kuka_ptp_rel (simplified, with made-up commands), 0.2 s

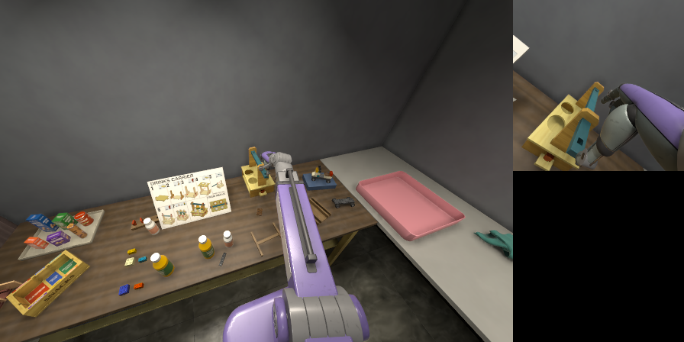R joints 16 92 38 20 -41 -25, 713 -126 272, 29 0 -96, 96 0 29, 64, tips 15 -10 122, 16 103 118, 6 36 87, -8 31 78, -18 32 70. Torso joints 691. Base. Camera 35 144 897, 70 -23 -67, -31 -95 0

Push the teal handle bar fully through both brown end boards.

PTP_REL {A1 -0.11, A2 -1.19, A3 1.9, A4 0.34, A5 1.16, A6 -0.45}
GRIP(64.2)
